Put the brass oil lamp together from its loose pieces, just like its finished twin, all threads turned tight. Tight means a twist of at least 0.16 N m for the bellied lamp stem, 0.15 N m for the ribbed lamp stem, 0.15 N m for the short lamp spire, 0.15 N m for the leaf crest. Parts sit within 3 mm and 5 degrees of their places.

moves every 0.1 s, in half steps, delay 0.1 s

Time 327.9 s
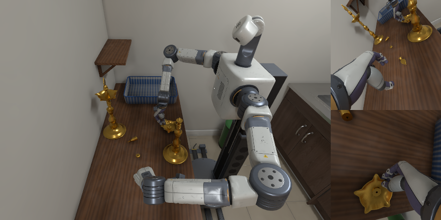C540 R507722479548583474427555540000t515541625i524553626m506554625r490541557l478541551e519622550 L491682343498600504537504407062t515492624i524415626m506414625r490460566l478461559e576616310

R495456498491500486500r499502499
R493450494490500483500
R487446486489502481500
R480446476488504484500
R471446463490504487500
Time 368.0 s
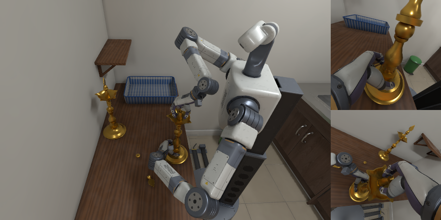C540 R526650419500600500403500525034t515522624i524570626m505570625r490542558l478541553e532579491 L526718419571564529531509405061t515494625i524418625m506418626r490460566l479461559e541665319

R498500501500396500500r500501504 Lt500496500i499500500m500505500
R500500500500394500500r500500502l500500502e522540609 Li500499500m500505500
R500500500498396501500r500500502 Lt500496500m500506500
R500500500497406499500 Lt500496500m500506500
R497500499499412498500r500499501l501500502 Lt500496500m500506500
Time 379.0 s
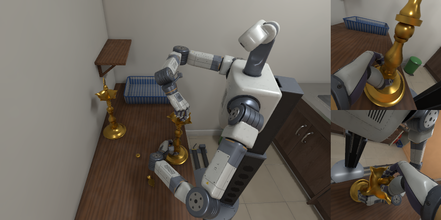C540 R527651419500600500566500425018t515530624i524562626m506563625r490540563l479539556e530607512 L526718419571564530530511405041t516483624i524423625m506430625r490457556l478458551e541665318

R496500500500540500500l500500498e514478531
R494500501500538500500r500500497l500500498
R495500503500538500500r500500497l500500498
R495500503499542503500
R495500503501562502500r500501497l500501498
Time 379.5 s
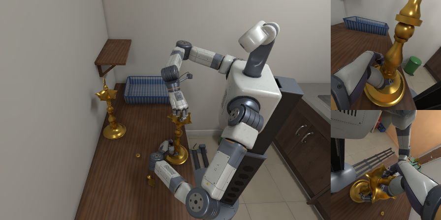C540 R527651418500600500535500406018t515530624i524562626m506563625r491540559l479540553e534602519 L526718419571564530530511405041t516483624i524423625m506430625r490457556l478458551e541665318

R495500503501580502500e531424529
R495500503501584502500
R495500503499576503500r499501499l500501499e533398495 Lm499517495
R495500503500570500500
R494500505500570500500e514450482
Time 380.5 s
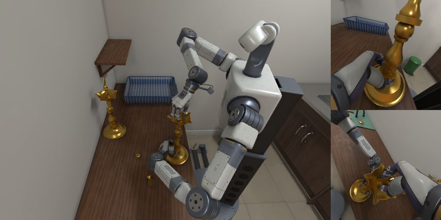C540 R527651419501600499411500454018t515529624i524562626m506562624r490543556l478541551e534586512 L526718419571564530530511405041t516483624i524423625m506430626r490457556l478458551e541665318

R497502504503614501500
R497502504503614501500e484474382
R498500505503614501500
R498500505500614500500e502482400
R500500504500614500500
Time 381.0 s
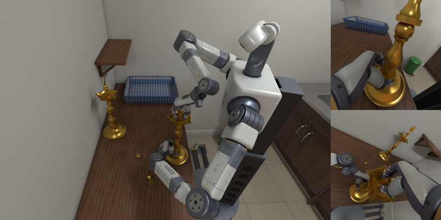C540 R527651418500600500414501551018t515529624i524561625m506562624r490543556l478541551e531581484 L526718418571564530530511405041t516483624i524423625m506430626r490457556l478458551e541665318

R500500504503590501500t500512497i499493498m500497499
R500500504502546499500
hold
hold
R501500506
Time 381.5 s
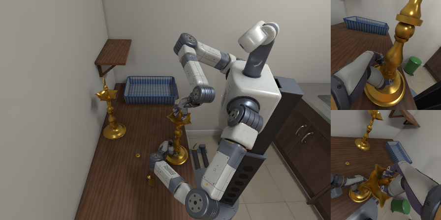C540 R527651418500600500442500582018t515529624i525561625m506562625r490543556l478541551e531581476 L525718419571564530530511405041t516483624i524423625m506430626r490457556l478458551e541665318

R501500502500500500500
R501500502
hold
hold
R503500505498494501500t501511497i499494498
R503500507498486501500t500505499i499497499m500498499
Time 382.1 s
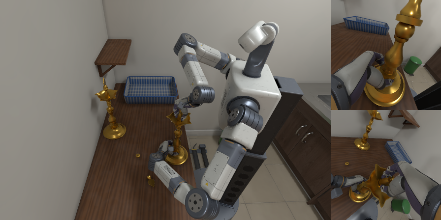C540 R526651418500600501443499582018t515529624i525561626m506562625r490543556l478541551e531581475 L525718418571564530530511405041t516483624i524423625m506430626r490457556l478458551e541665318

R503500507499470498500t500499500i500501500m500501500
R501500506499450498500t499497500i500503500m500503500
R501500506500424500500t498496500i500504500m500505500 Lt507466490
R500500504498404501500t499494500i500509500m500507501r500499502l500499502
R500500504498398501500t500494500i499507500r500498506l501498505e506498588
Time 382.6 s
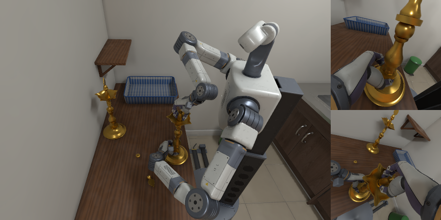C540 R527651419500600501414500551025t515525624i525565626m506566625r490543556l478541551e531580485 L525718419571564530531511405041t516483624i524423625m506430626r490457556l478458551e541665318

R499500503499394498500t500498500m500504500r500499504l500499504
R501500502499394498500m500502500r500497504
R498500501498394501500r500498504l500500502e518530613
R499500503498396501500
R498500501498396501500
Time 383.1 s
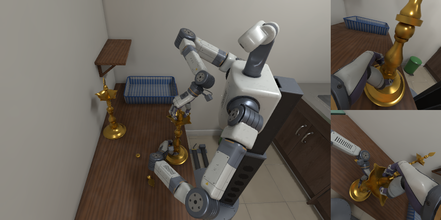C540 R526651419500600501408500460034t515522624i524571626m506571625r490539563l478540556e535585512 L526718419571564530531511405041t515482624i524423625m506430626r490457556l478458551e541665318

R500500500497404499500r500500502l500500502e525526577
R498500501497412499500
R497498499497416499500r500501501
R497498499497418499500r500501501l501500501
R497498499499418498500e491540504
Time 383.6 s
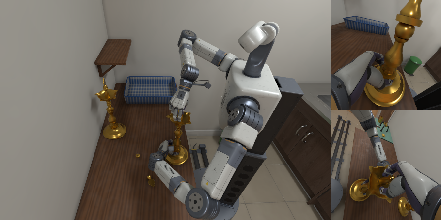C540 R526651419500600501467500406034t515522624i524571626m506571625r490540565l478540559e538594524 L526718419571564530531511405041t515482624i524423625m506430626r490457556l478458551e541665318

R498500501500416500500
R500500500500412500500l500499501
R500502500498406501500e469562457
R500502500498400501500
R499500498500396500500
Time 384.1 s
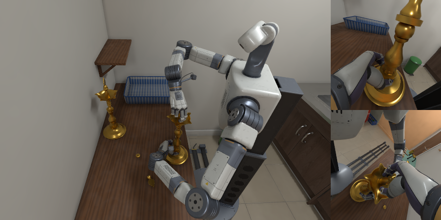C540 R526651419500600500544500410034t515522624i524571626m506571625r490540566l479539560e531608516 L526718419571564530531511405041t515482624i524423625m506430626r490457556l478458551e541665318

R501500497500396500500e468524413
R502500499500396500500
R500500500501396502500e479490408
R500500500501396502500e487446407
R501500502501396502500e494436412
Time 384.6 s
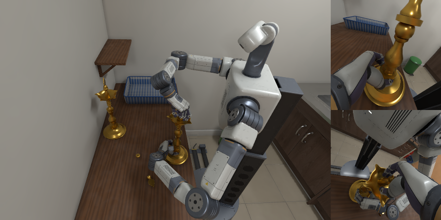C540 R526651418500600499598500482034t515522624i524571626m506571625r490540566l479539560e525608493 L526718419571564530530511405041t515482624i524423625m506430626r490457556l478458551e541665319

R501500502503420501500e500454434
R500500500502462499500
R499502503
hold
hold
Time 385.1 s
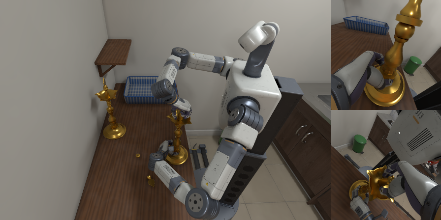C540 R527651418501600500596499528034t515522624i524571626m506571625r490540566l479539560e525602484 L526718419571564530531511405041t515482624i524423625m506430626r490457556l478458551e541665318

hold
hold
Re498514501
Re497532504
Rt500504500i500494500m500495500e496542502
R498500501500502500500
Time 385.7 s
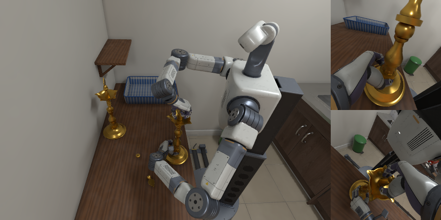C540 R527651418500600500596500527034t515522624i524571626m506571625r490540566l479539560e524607485 L526718419571564530531511405041t515482624i524423625m506430626r490457556l478458551e541665318

R498500501500504500500t500504500i500494500m500495500e501498502 Lt509467491i498517496m499518493
R500500500499508503500t500503500i500494500m500495500e501494506
R501500502500514500500t500503500i500494500m500495500
R499500503500530500500t500503500i500498499m500495500
R498500501500548500500t500501500m500499500
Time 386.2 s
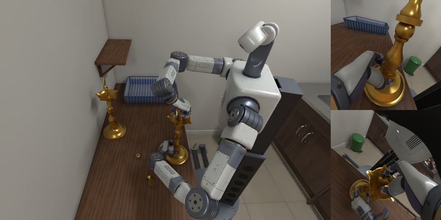C540 R527651418500600500598500519021t515527624i524563626m506563626r490540566l479539560e524608487 L526718419571564530531511405041t516483624i524423625m507430626r490457556l478458551e541665318

R498500501498574501500t501504500i499495499m500498499r500500499l500500499
R496502502498598501500t502508498i499493499m500495497r500500497l501500498
R497500504500610500500t502512497i498491498m500492497l501500497e521498601
R497500504500614500500r500500497e529484604
R495500504500614500500r500500497l501500497e535468598
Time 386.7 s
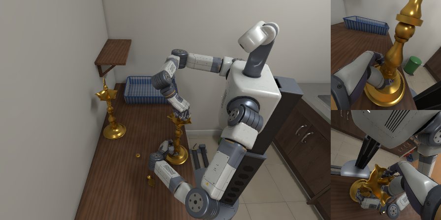C540 R527651418500600501588501453018t515530624i524562626m506563625r490540564l479539558e527609503 L526718419571564530530511405041t516483624i524423625m507430626r490457556l478458551e541665318

R495500504498614501500r500500497
R495502504498606501500r500500497l501501498e541434569
R495500504498598501500m499493497r500500497l500500498
R495500504498590501500
R495500504498580501500r500501497l500500498
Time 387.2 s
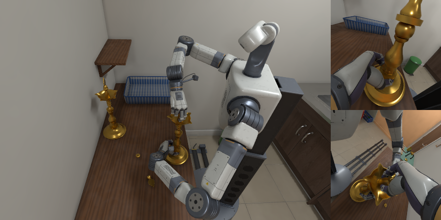C540 R527651418500600500504500400018t515530624i524562626m506563626r491540559l479539554e538591523 L526718419571564530530511405041t516483624i524423625m507430626r490457556l478458551e541665318

R495500504500572500500
R498502505500570500500e516442482
R498502505503574501500r499501499l500501499e494490483
R496502506503580501500e475532479
R496502506501588502500e468526460
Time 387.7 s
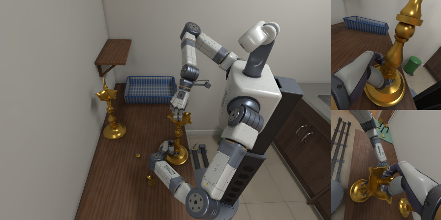C540 R527651418501600500442500419018t515530624i524562626m506562625r490541557l479540552e539583519 L526718419571564530530511405041t516483624i524423625m507430626r490457556l478458551e541665318

R498502505501600502500t500510497r500501499l500501499 Lt507466491
R498502505502610499500
R499502503502614499500e480464383
R499502503503616501500e475494381
R500500504503616501500
